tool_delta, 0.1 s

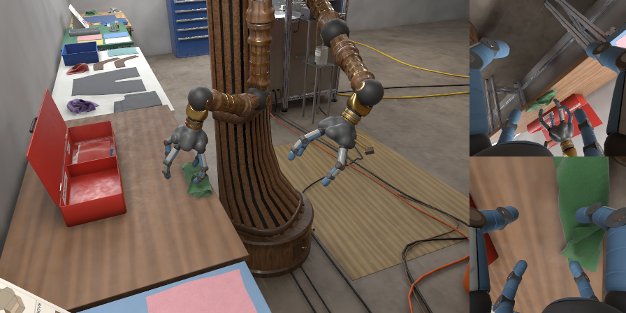R -213 674 1070, -32 95 1, 76 26 -60, 127, tips 0 -73 179, 70 0 179, 0 73 179, -70 0 179. L 233 608 960, -57 81 -15, 29 2 -96, 160, tips 0 89 179, 90 0 179, 0 -90 179, -90 0 179. Base. Camera 1599, -2 51 86, 100 3 0

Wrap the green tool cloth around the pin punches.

R502500505502502503493t500503500i498500500m500497500r502500500 L500500500500500500499t500500500i501500499m500501500r500500499
